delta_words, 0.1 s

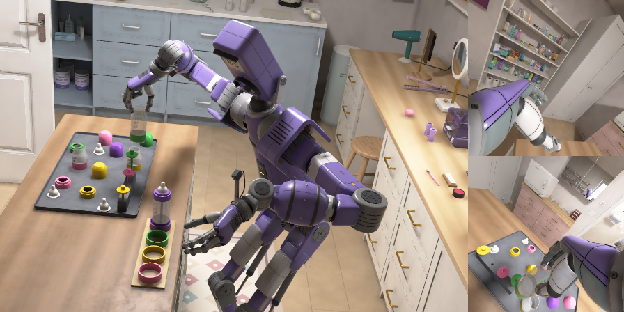R -243 870 1982, 0 100 1, -98 0 -22, 36, tips 15 18 125, 23 69 125, 6 70 126, -10 42 56. L -23 897 1284, -90 42 -6, -7 0 100, 80, tips 15 1 124, 24 -95 126, 6 -94 126, -10 -40 66. Base. Camera 1155, 5 46 89, 99 -10 0

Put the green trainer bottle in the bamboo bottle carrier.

R right 7 up 16 near 54 ccw 6 close 14t501514498i499494498m500493498r500500501 L right 1 tipaway 0 open 1t500500500i500499500m500499500r500500499 B500500500
